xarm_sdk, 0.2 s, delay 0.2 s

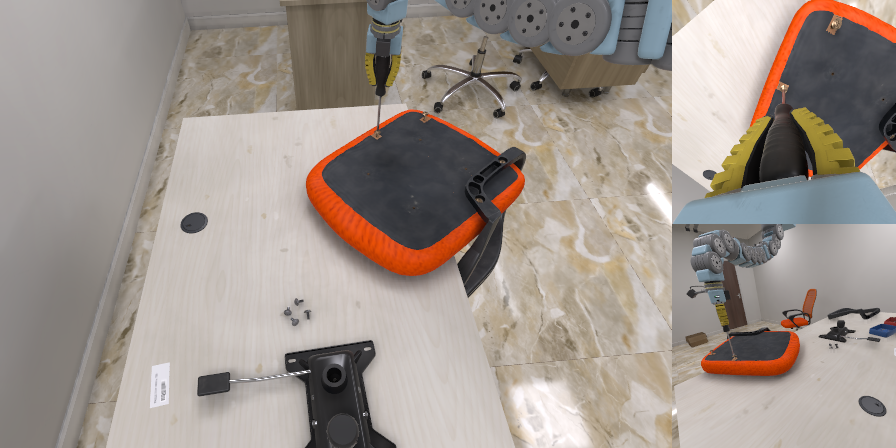R 791 94 251, 0 0 -100, -57 -82 0, 18. Base. Camera -20 592 854, 57 -25 -78, -43 -90 -2
arm.set_servo_cartesian([791.1, 93.8, 250.8, 180.0, 0.0, -34.5])
arm.set_gripper_position(162)
base.move(0.0, 0.0, 0.0)

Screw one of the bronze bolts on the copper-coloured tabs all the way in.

arm.set_servo_cartesian([791.5, 94.4, 249.6, 180.0, 0.0, -34.1])
arm.set_gripper_position(40)
base.move(0.0, -0.1, 0.0)
